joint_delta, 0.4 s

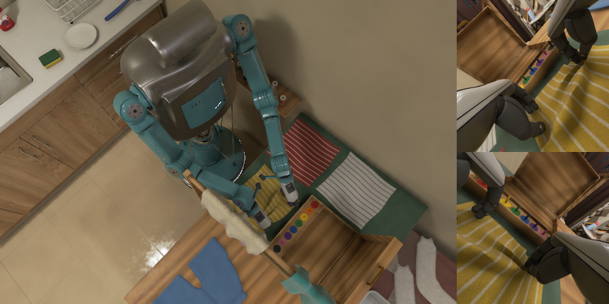R joints 36 0 -27 61 -4 -56 29, 594 -113 817, 2 0 -100, 100 -1 2, 0, tips 11 47 121, 20 51 124, 5 57 125. L joints 42 -1 -40 55 5 -51 29, 590 41 818, 2 0 -100, -98 19 -2, 27, tips 15 -27 124, 21 -68 125, 4 -71 125. Torso joints 381. Base. Camera 697 -296 2226, -30 19 -94, 66 75 -6

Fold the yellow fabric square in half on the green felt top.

R501499500497501502500500t508525486i499481490m500488494 L500500500498499503500480t500491498i500506498m500506499
